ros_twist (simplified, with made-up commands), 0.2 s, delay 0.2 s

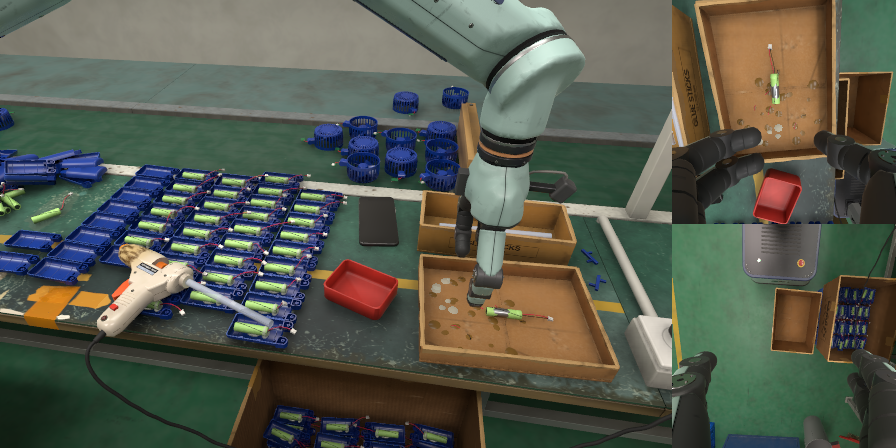R 530 48 257, 0 0 -100, 0 100 0, 152, tips 0 -92 177, 15 90 178, -15 90 178. L 656 554 102, -1 -1 -100, 1 -100 1, 56, tips 0 46 174, 15 -33 161, -15 -33 161. Camera 551 78 528, -14 78 -61, 98 17 -1

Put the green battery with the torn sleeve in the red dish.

right_twist: {linear: {x: 0.000, y: 0.000, z: 0.000}, angular: {x: 0.00, y: 0.00, z: 0.00}}
right_gripper: {position: 0.152}
right_thumb: {thumb_x: 0.000, thumb_y: 0.000, thumb_z: 0.000}
right_index: {index_x: 0.000, index_y: 0.000, index_z: 0.000}
right_middle: {middle_x: 0.000, middle_y: 0.000, middle_z: 0.000}
left_twist: {linear: {x: 0.029, y: 0.011, z: -0.028}, angular: {x: 0.00, y: 0.00, z: 0.00}}
left_gripper: {position: 0.031}
left_thumb: {thumb_x: 0.000, thumb_y: -0.032, thumb_z: -0.006}
left_index: {index_x: 0.000, index_y: 0.012, index_z: 0.001}
left_middle: {middle_x: 0.000, middle_y: 0.012, middle_z: 0.001}
